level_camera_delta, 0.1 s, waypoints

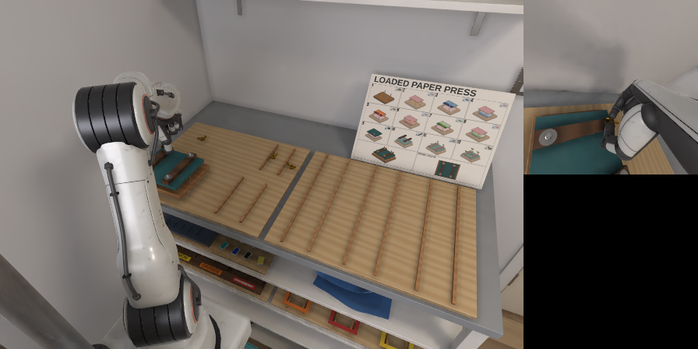R -371 661 921, 0 100 2, -41 -2 91, 4, tips 24 48 154, 26 83 156, 9 64 89, -15 61 79, -31 60 72. Base. Camera 742, -3 66 75, 100 5 0

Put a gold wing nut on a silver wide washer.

R500500500500500500504t501497500i499503500m500500500r500500499l501500500 B500500500
